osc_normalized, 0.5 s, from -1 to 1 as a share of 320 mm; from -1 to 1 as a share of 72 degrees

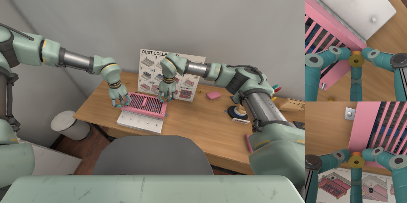R 500 -79 103, 0 0 -100, 53 85 0, 21, tips 0 -18 147, 16 9 146, -16 10 147. L 465 178 102, 0 0 -100, -84 54 0, 20, tips 0 18 147, 15 -9 146, -16 -9 146. Base. Head 0 52. Camera 103 0 589, 61 0 -79, 0 -100 0

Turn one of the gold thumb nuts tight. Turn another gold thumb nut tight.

[0.001, 0.000, 0.001, -0.002, 0.001, -0.009, 0.49, 0.000, -0.028, 0.000, 0.023, 0.012, 0.002, -0.025, 0.015, 0.000, 0.000, 0.000, 0.000, 0.000, 0.000, -0.008, 0.50, 0.000, 0.030, 0.001, 0.022, -0.012, 0.002, -0.023, -0.011, 0.002, 0.000, 0.000, 0.000, 0.000, 0.000]
